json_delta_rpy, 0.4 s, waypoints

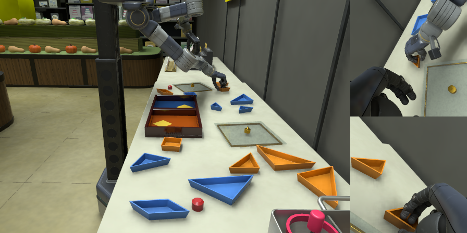R 551 180 23, 23 11 -97, 88 40 26, 14, tips 15 32 124, 24 61 125, 6 61 125, -10 40 66, -22 39 59. L 367 338 223, -7 5 -100, -82 57 9, 25, tips 15 -27 124, 23 -66 126, 6 -67 125, -10 -40 66, -22 -39 59. Base. Camera 275 -1437 445, -1 93 -36, 100 1 1

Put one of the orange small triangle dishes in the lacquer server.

{"right": {"position": {"x": -0.1, "y": 0.0, "z": 0.1}, "grip": 0.03, "thumb": {"thumb_x": 0.0, "thumb_y": 6.5, "thumb_z": 0.1}, "index": {"index_x": 0.1, "index_y": -6.1, "index_z": 0.1}, "middle": {"middle_x": 0.0, "middle_y": -5.6, "middle_z": 0.1}, "ring": {"ring_x": 0.2, "ring_y": 0.2, "ring_z": 0.5}, "little": {"little_x": 0.3, "little_y": 0.0, "little_z": 0.4}}, "left": {"position": {"x": 0.0, "y": -0.1, "z": 0.0}, "thumb": {"thumb_x": 0.2, "thumb_y": 0.0, "thumb_z": 0.0}, "middle": {"middle_x": 0.0, "middle_y": -0.2, "middle_z": 0.1}, "ring": {"ring_x": -0.3, "ring_y": -0.2, "ring_z": -0.4}, "little": {"little_x": 0.3, "little_y": 0.0, "little_z": 0.3}}}
